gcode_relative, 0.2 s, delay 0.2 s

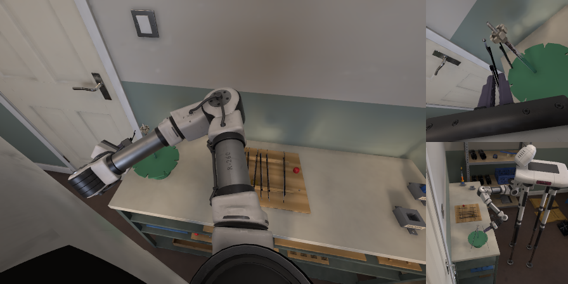R 450 514 241, 76 48 -44, 23 -83 -51, 8. Base. Head 30 47. Camera 239 40 710, 59 34 -73, 50 -87 0

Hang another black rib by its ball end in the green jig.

G91 G1 X12.5 Y5.7 Z-1.5 A0.7 B-2.0 C-0.3 S0.4
